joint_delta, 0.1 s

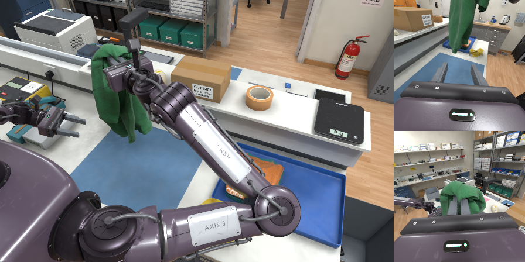R joints 79 56 -49 131 -36 -8 106, 460 25 589, 50 86 -9, 87 -50 0, 5. L joints 67 95 -94 113 -9 48 56, 431 246 272, 30 -91 -27, -95 -32 0, 57. Torso joints 861. Base. Camera -42 -437 975, 64 28 -72, 40 -92 -1

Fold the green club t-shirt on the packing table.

R500500500501501499500499 L481434480487581457531499 B500500500
